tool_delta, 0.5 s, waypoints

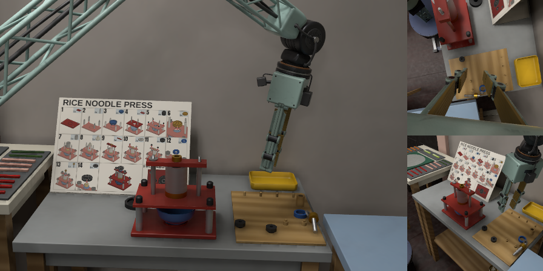R 195 466 1306, -17 98 -1, 33 6 94, 52. Camera 1406, 1 30 96, 100 -3 0

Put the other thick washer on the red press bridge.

R409550554492483511500
